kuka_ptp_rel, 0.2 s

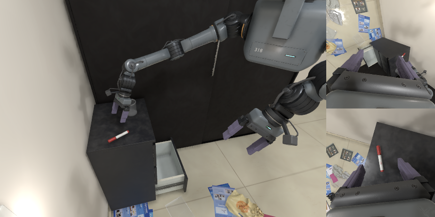R joints 53 45 -41 43 -56 -26 -112, 655 -542 150, 41 -6 -91, -12 -99 1, 94. L joints 76 36 -73 98 -69 -13 -3, 568 72 316, 31 -40 -86, 44 -74 50, 94. Torso joints 493. Base. Camera 1016 143 733, -59 -55 -59, -68 73 0

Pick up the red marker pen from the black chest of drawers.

R: PTP_REL {A1 -0.14, A2 0.05, A3 0.00, A4 0.11, A5 0.07, A6 0.04, A7 0.04}
L: PTP_REL {A1 -0.10, A2 0.00, A3 0.05, A4 0.03, A5 0.00, A6 -0.07, A7 -0.02}
SET_torso({t1 -18.3})
